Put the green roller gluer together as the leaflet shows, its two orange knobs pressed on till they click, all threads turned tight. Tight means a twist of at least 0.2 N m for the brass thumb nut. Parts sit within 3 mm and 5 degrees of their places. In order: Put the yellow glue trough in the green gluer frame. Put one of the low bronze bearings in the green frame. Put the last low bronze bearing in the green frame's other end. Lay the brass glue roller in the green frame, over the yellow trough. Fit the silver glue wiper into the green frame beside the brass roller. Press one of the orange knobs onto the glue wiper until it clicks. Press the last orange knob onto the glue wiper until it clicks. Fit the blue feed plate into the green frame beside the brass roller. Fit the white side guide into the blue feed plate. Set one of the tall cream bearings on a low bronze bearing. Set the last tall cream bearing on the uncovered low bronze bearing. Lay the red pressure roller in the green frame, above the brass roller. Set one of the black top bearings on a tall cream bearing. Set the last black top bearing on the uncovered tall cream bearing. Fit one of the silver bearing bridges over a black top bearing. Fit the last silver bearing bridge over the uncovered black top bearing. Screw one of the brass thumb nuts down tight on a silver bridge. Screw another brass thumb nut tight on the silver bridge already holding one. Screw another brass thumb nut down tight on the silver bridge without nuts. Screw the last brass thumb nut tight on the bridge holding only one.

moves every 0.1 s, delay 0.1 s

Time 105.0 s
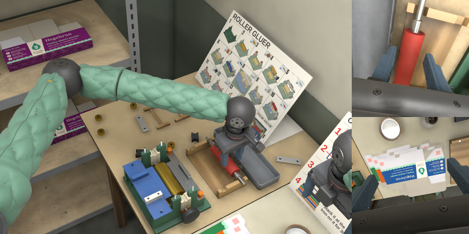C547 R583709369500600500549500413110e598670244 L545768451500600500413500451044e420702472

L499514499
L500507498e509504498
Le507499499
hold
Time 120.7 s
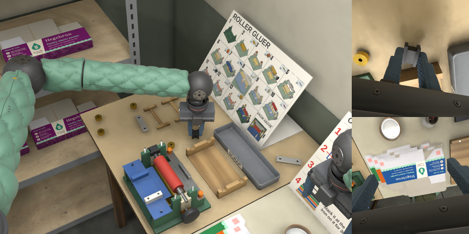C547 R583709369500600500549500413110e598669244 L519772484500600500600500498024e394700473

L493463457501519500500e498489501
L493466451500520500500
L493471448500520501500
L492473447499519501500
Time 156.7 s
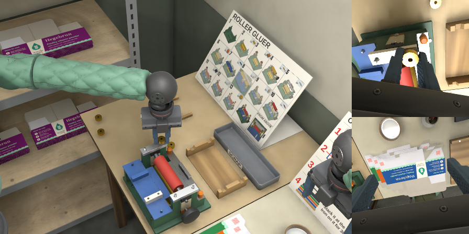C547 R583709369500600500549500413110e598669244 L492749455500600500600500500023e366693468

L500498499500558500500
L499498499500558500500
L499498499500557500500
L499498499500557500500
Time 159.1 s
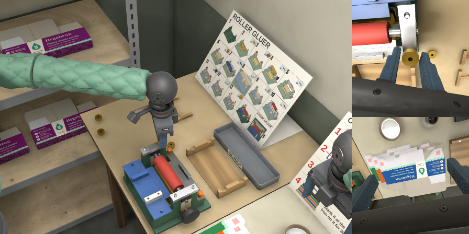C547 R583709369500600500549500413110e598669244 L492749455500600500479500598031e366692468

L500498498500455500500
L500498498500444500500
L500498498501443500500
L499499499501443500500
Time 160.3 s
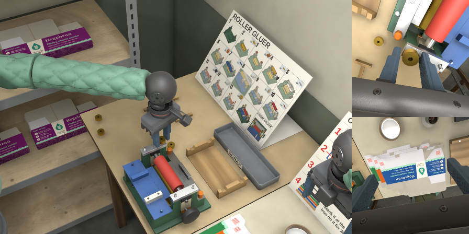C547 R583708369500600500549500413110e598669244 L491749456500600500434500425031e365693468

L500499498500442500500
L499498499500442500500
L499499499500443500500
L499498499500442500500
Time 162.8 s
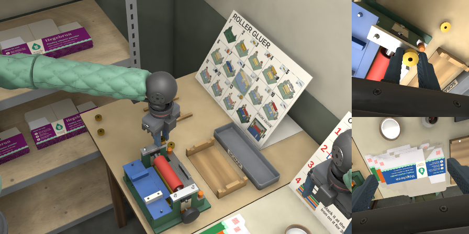C547 R583708369500600500549500413110e598669244 L492749455500600500574500567023e366693468

L500498499500558500500
L500498499500558500500
L500498499500558500500e505500502
L500498499500558500500
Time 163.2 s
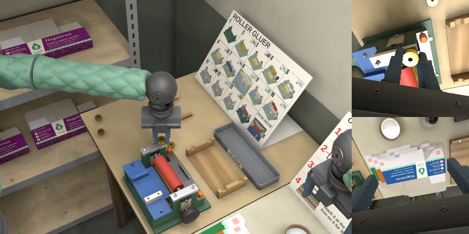C547 R583709369500600500549500413110e598669244 L492749455500600500599500489023e366693468

L500498499500558500500
L500498499500558500500
L499498499500558500500
L499498499500557500500
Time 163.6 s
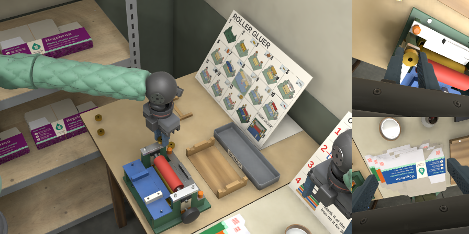C547 R583708369500600500549500413110e598669244 L492749455500600500559500419023e366693468

L499498499500558500500e506498502
L500498499500558500500
L500498499500557500500
L500498499500557500500
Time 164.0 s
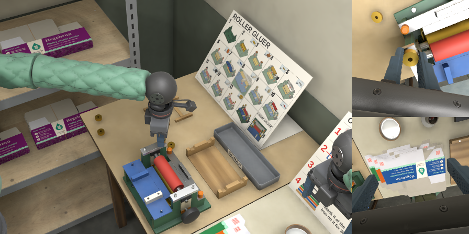C547 R583708369500600500549500413110e598669244 L492749455500600500479500402023e366692468

L499498499500558500500
L499498499500558500500
L499498499500558500500
L500498499500557500500
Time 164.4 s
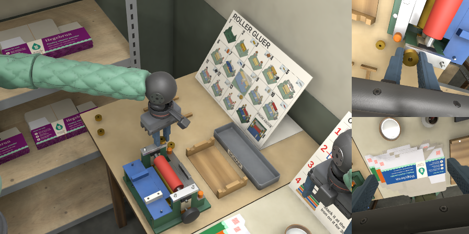C547 R583709369500600500549500413110e598669244 L492749455500600500413500450023e365692468

L500498499500558500500e506501502
L500498499500558500500
L500498499501558500500
L500498499501557500500
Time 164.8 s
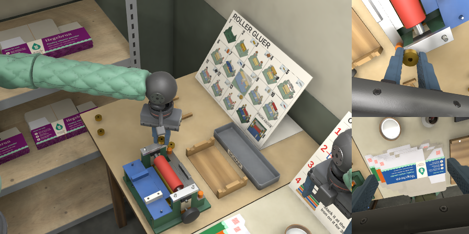C547 R583708369500600500549500413110e598669244 L492749455500600500405500531023e366692468

L500498499500558500500
L500498499500557500500e505500502
L500498499500555500510
L500498499500535499508
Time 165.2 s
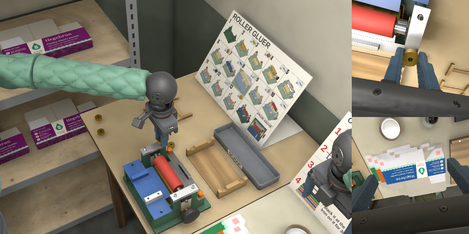C547 R583708369500600500549500413110e598669244 L492750455500600500459500591023e366692468

hold
L500498499500502500500
L499498498500496500500
L499498498500477500500
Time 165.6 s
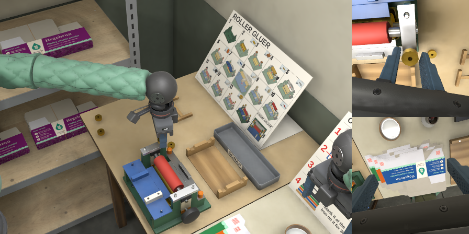C547 R583709369500600500549500413110e598669244 L492749456500600500479500598031e366692468

L499498499500456500500
L500498499500444500500
L500498499500442500500e507500502
L500498498500443500500
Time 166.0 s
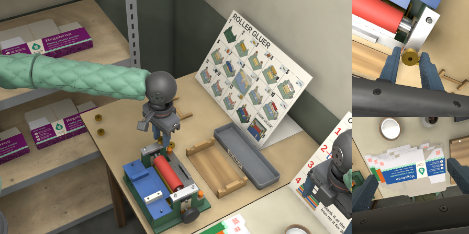C547 R583708369500600500549500413110e598669244 L492749455500600500425500566031e365693468

L499498499500443500500
L499499499500443501500
L499498499500442501500
L500498498500443500500
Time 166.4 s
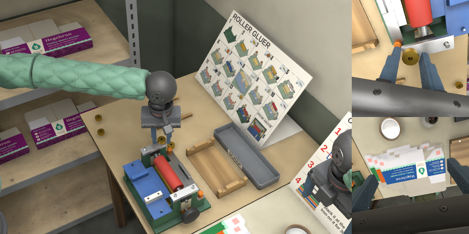C547 R583708369500600500549500413110e598669244 L492749456500600500401500488031e365692468

L500498498501443500500
L500498499500441500500e506500502
L500498499500443500500
L500498499500443500500
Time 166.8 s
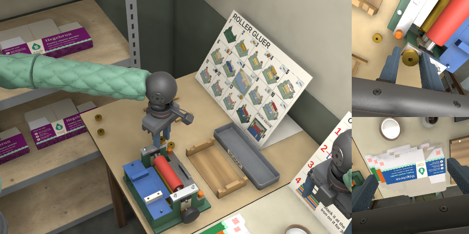C547 R583709369500600500549500413110e598669244 L492749456500600500442500418031e366692468

L499498498500443500500
L499498498500443500500
L499499499500442500500
L500498499500441500500e507500502
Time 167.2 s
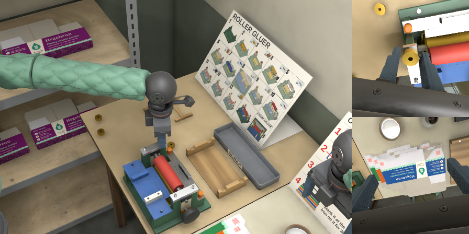C547 R583708369500600500549500413110e598669244 L491749455500600500521500402031e365693468

L500498499500441500500
L500497498500442500500
L499499498500442500500
L499499499500443500500
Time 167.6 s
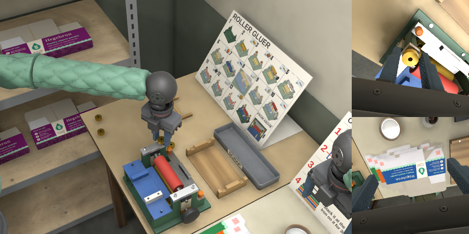C547 R583709369500600500549500413110e598669244 L492749455500600500587500451031e366692468

L500498499500443500500
L500497499500442500500
L500498498500443500500e506500502
L499499498500443500500
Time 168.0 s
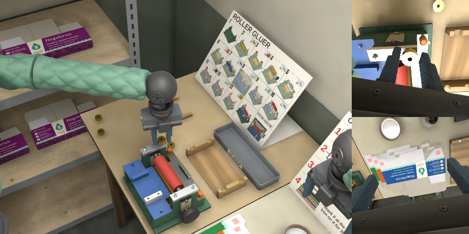C547 R583708369500600500549500413110e598669244 L492749456500600500595500532031e366693468

L499498499500446500500
L499499499500465500500
L500498499501486500500
hold
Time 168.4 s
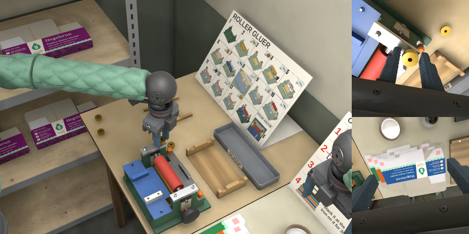C547 R583708369500600500549500413110e598669244 L491749456500600500559500581031e365693468

L500498498500500500470
hold
hold
hold
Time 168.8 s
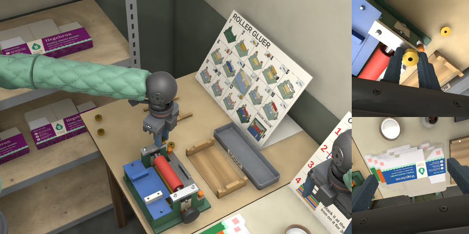C547 R583708369500600500549500413110e598669244 L492749455500600500558500581024e366693468

hold
hold
L500498499500523500500
L500498499500547500500
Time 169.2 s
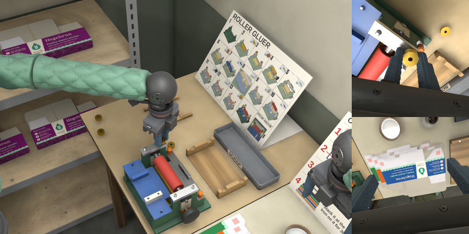C547 R583708369500600500549500413110e598669244 L492749455500600500561500579023e366693468

L500498499500557500500
L500498499500558500500e505500502
L500498499500558500500
L500498499500558499500
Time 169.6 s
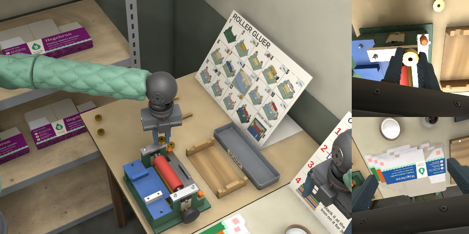C547 R583708369500600500549500413110e598669244 L492749455500600500599500510023e366693468

L500498499500558499500
L500498499500558500500
L500498499500558500500
L500498499500557500500e505500502
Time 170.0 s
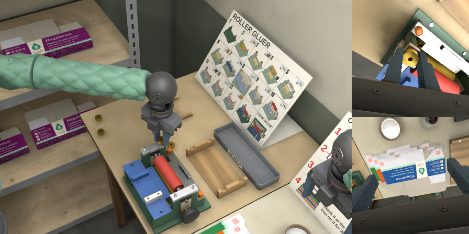C547 R583708369500600500549500413110e598669244 L492750455500600500574500432023e366693468

L500498499500557500500
L500497499500557500500
L500497499500559500500
L500497499500558500500
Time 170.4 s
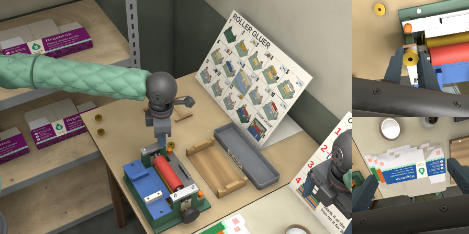C547 R583709369500600500549500413110e598669244 L492750455500600500499500400023e366693468

L500497499500557500500
L500497499500558500500e505500502
L500497499500557500500
L500497499500557500500
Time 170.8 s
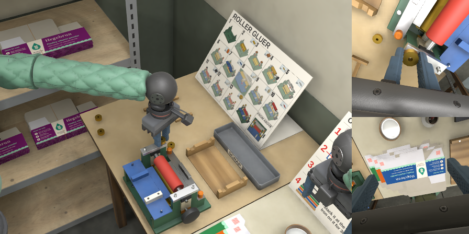C547 R583708369500600500549500413110e598669244 L492750455500600500426500433023e366693468

L500497499500558500500
L500497499500558500500
L500497499500559500500e505499502
L500497499500558500500
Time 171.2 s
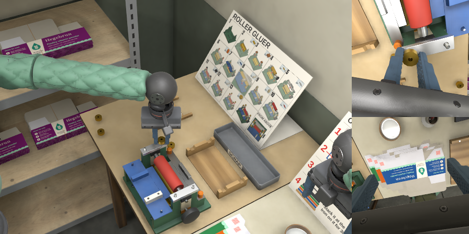C547 R583708369500600500549500413110e598669244 L492750455500600500401500511023e366693468

L500497499500557500500
L500497499500558500500
L500497499500558500500
L500497499500554500510
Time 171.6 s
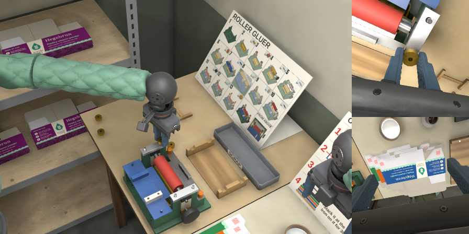C547 R583709369500600500549500413110e598669244 L492750455500600500442500581023e366692468

L500497499500534500508
L500497499500514500500
hold
L499498499500496500500
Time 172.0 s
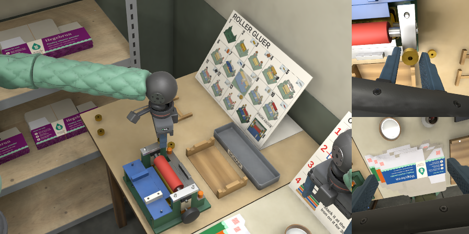C547 R583708369500600500549500413110e598669244 L492749455500600500479500598031e366692468

L499498499500476500500
L499498498500455500500e505499502
L500499498500445500500
L500498499500443500500
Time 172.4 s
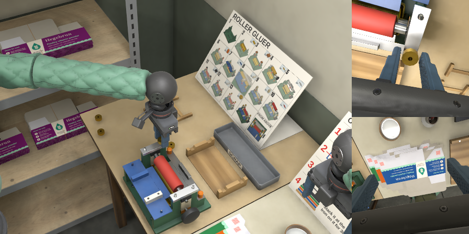C547 R583709369500600500549500413110e598669244 L492749455500600500440500580031e366692468

L499499499500443500500
L499498499500441500500
L500498498500443500500
L500498498500442500500
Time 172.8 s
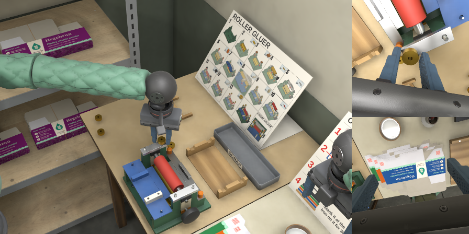C547 R583708369500600500549500413110e598669244 L492749456500600500400500509031e365692468

L499499498500443500500e506499502
L499498499500442500500
L500497499500442501500
L500498499500442501500
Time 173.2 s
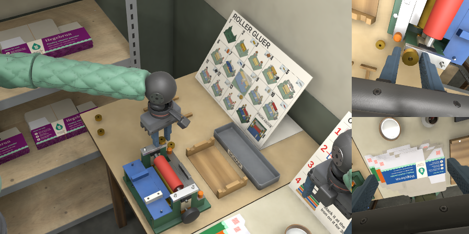C547 R583709369500600500549500413110e598669244 L492749455500600500426500432031e365692468

L500498499500442500500
L499499499500442500500
L499498498500442500500
L500498498500442500500
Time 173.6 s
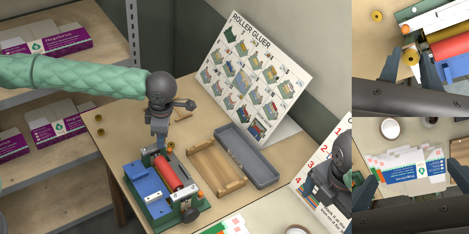C547 R583709369500600500549500413110e598669244 L492749456500600500500500400031e366693468

L500498499500442500500e506499502
L500499499500442500500
L499498499500442500500
L499499498500443500500
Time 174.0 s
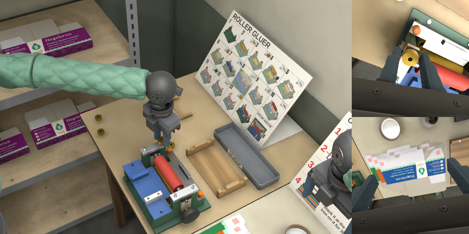C547 R583708369500600500549500413110e598669244 L492749455500600500575500434031e366692468

L499498499500443500500
L500498499500442500500
L500498499500443500500
L500498498500442500500
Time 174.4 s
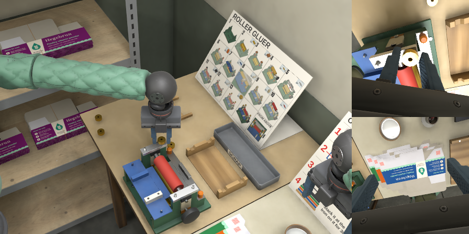C547 R583708369500600500549500413110e598669244 L492749456500600500599500511031e365693468

L500498498500442500500e506499502
L499498498500445500500
L499497499500465500500
L499498499500487500500
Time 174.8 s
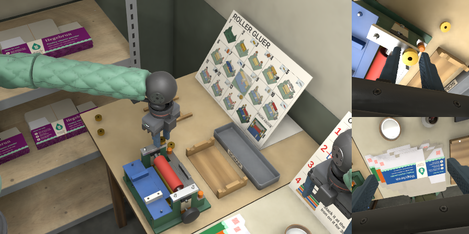C547 R583708369500600500549500413110e598669244 L492749455500600500562500578031e366692468

hold
L500499499501500500470
hold
hold
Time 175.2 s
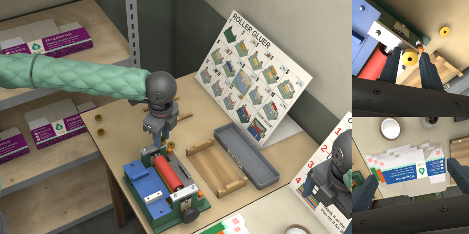C547 R583709369500600500549500413110e598669244 L492749456500600500558500581028e366692468

L500498499
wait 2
L500498499500523500500
L500498499500546500500
L500498499500557500500
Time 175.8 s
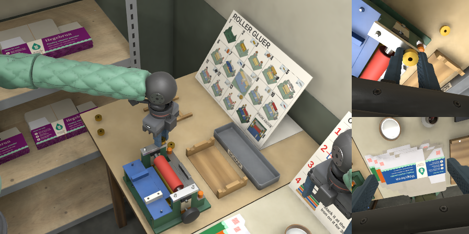C547 R583708369500600500549500413110e598669244 L491749455500600500567500574023e366692468

L500498499500558500500
L500498498500557500500
L500498498500556500500
L500498498500557500500e506499502
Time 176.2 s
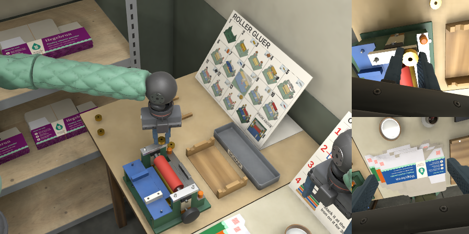C547 R583709369500600500549500413110e598669244 L492749456500600500600500501023e366693468

L500498498500557500500
L499498498500557500500
L499498499500557500500
L499498499500557500500
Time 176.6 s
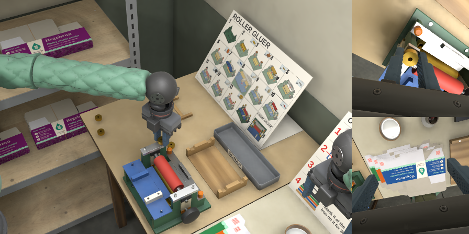C547 R583709369500600500549500413110e598669244 L492750455500600500569500428023e366692468

L499498499500557500500
L499497499500556500500
L499497499500557500500e506500502
L499497499500557500500
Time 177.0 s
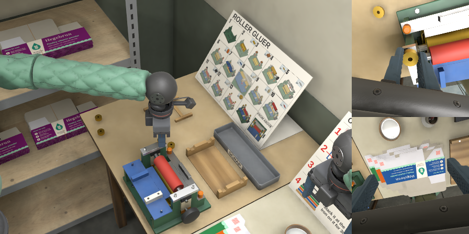C547 R583709369500600500549500413110e598669244 L492750455500600500494500400023e366693468

L499497499500556500500
L499497499500556500500
L499497499500556500500
L499497499500557500500
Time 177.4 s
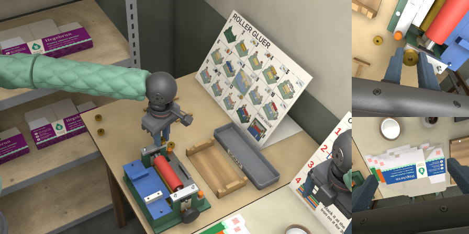C547 R583708369500600500549500413110e598669244 L492750455500600500422500437023e366693468

L499497500501556500500e506499502
L500497500501557500500
L500497500500559500500
L500498498500557500500
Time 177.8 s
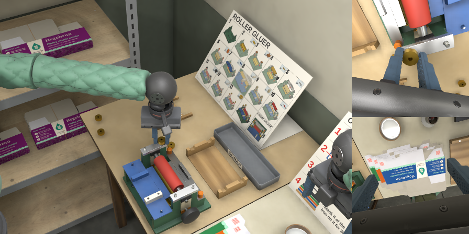C547 R583708369500600500549500413110e598669244 L492749456500600500401500514024e366692468

L499498498500557499500
L499498498500558499500
L499498499500554500500
L499498499501535500500e507498502
